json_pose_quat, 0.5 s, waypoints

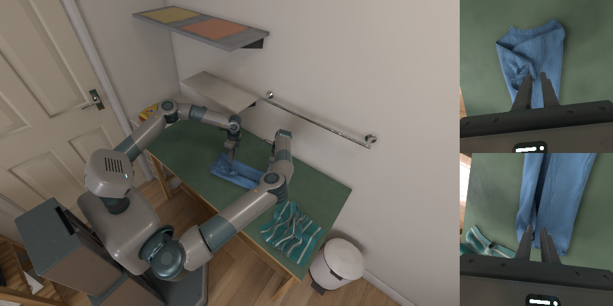R 705 -210 66, -34 -3 -94, 90 26 -34, 17. L 664 25 70, -10 -3 -99, 96 27 -10, 19. Base. Camera 44 -499 995, 52 45 -73, 67 -75 2
{"right": {"position": [0.705, -0.210, 0.066], "rotation": [0.130, -0.595, -0.784, 0.118], "gripper": 0.017}, "left": {"position": [0.664, 0.025, 0.070], "rotation": [0.032, -0.602, -0.797, 0.041], "gripper": 0.019}, "base": [0.000, 0.000, 0.000]}

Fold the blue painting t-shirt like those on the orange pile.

{"right": {"position": [0.670, -0.238, 0.083], "rotation": [0.054, -0.603, -0.796, 0.014], "gripper": 0.008}, "left": {"position": [0.587, -0.009, 0.092], "rotation": [0.003, -0.603, -0.798, 0.001], "gripper": 0.008}, "base": [0.000, 0.000, -0.001]}
